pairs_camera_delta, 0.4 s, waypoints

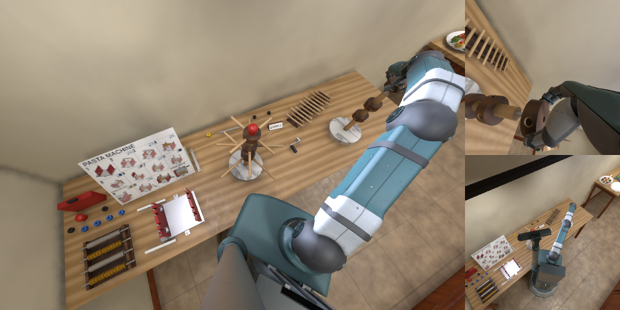R 727 -320 712, 63 32 71, -3 -90 43, 65, tips 15 6 124, 24 85 125, 6 85 125. Base. Camera 1737, 0 -43 -90

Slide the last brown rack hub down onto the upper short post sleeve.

position x=+0 y=+4 z=+8 rotation rx=-0.1 ry=+0.1 rz=+0.1 grip=-15 thumb thumb_x=+0 thumb_y=+15 thumb_z=-1 index index_x=-1 index_y=-8 index_z=+0 middle middle_x=+0 middle_y=-8 middle_z=-1
